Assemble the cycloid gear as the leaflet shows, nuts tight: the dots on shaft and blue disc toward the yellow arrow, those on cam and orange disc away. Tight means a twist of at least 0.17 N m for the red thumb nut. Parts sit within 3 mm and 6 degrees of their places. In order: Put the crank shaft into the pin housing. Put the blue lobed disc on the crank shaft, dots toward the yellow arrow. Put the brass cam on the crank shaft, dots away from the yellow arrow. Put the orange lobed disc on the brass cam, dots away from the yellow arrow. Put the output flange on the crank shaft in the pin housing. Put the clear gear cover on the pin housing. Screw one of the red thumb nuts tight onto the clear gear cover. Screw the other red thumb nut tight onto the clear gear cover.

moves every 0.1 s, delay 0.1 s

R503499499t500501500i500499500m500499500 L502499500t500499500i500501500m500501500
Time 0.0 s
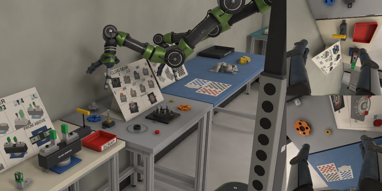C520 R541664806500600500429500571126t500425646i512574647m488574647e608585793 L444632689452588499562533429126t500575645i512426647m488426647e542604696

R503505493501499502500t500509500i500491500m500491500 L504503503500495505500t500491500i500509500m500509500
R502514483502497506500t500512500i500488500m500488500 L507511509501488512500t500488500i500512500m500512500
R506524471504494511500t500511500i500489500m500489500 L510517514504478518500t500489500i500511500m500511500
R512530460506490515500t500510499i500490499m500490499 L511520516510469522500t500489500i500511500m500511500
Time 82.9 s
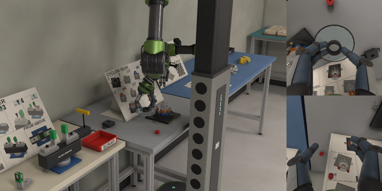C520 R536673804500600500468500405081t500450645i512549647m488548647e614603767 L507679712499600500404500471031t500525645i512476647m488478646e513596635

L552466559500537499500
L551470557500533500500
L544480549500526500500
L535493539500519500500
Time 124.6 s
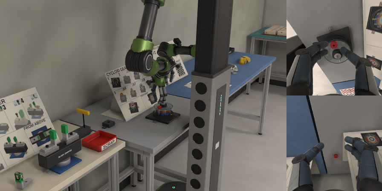C520 R544676818499600499439499420049t500467646i512533647m488533647e605605759 L522674728500600500444500583030t500524645i512476646m488477646e497595638

R519487544505567506500t500503500i500497500m500497500 L446498462500459500500
R517484539508561511500i500498500m500498500 L447503462500459500500
R516484533511554514500t500506499i500496499m500495499 L452504464500461501500
R514484530514550517500t500502500i500496500m500496500 L457504467500466501500
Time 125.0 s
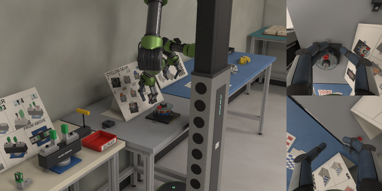C520 R550673833494600505402495481040t500471645i512529647m488529646e592608762 L506672717501600500416500554030t500524645i512476646m488477646e513589626

R512483529515553521500t500503500 L461504470499472501500
R508482528514558524500t500500501i500500501m500500501 L465504475499478501500
R503481527511561527500t500502500i500499500m500499500 L472504481500485501500
R498481524507563528500t500499500 L480503487500491501500
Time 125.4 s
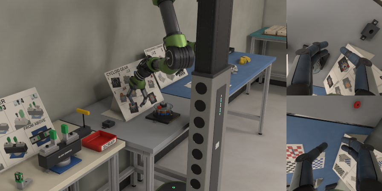C520 R553668843482594528411472535033t500475645i512525646m488525646e590608759 L493673707500600500403500523030t500524645i512476646m488477646e543588630

R493481521503563528500
R488482517497564528500
R483482514491563528500
R479483511485562528500
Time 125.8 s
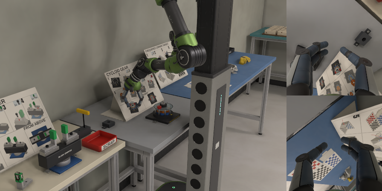C520 R552662850481586547465449579034t500474645i512525646m488525646e587608758 L488674704500600500401500515030t500524645i512476646m488477646e554589637

R475484508479561526500
R470484505472559522500
R462484502465557515500
R455485499462553508500
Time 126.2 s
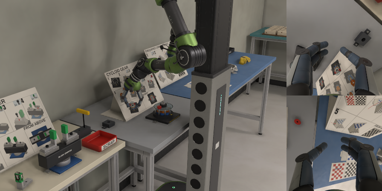C520 R544657853487590541538466586034t500474645i512525646m488525646e584609764 L488674704499600500401499515030t500524645i512476646m488477646e554589637

R447489495464548500500
R445496490470540496500
R448508484480530496500
R458523478490521498500
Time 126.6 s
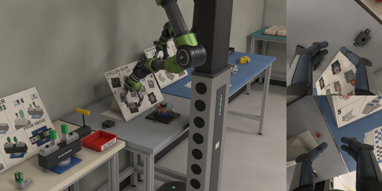C520 R529653852497600508581497558034t500474645i512525646m488525646e579610779 L488674704499600500401499515030t500524645i512476646m488477646e554589636

R470542474
R482559471
R491573471
R496578474
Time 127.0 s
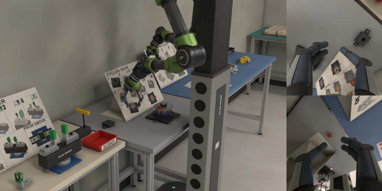C520 R517664845500600499591500543034t500474645i512525646m488525646e578610779 L487674704500600500401500515030t500524645i512476646m488477646e554589636

R499574481501500500500
R501562489
R501544495
R501528498
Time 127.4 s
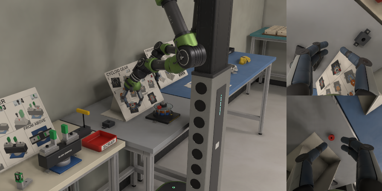C520 R516687838500600499591500542034t500474645i512525646m488525646e579610777 L488674704499600500401499515030t500524645i512476646m488477646e554589636

R501515498
hold
hold
hold
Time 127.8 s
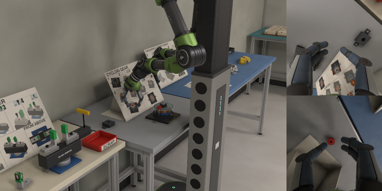C520 R516694838500600500591500542034t500474645i512525646m488525646e578610779 L488674704500600500401500515030t500524645i512476646m488477646e554589636

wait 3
R501499500
R501499501
hold
R501500501
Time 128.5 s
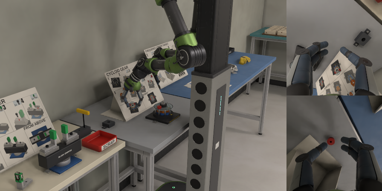C520 R516694838500600500591500542034t500474645i512525646m488525646e578610778 L488674704500600500401500515030t500524645i512476646m488477646e554589636

hold
hold
hold
R495502495
R491505491
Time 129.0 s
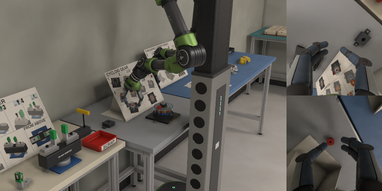C520 R516694838500600500591500542034t500474645i512525646m488525646e578610779 L488674704500600500401500515030t500524645i512476646m488477646e554589636

R491509490
R494513494
R498515497
R500515499
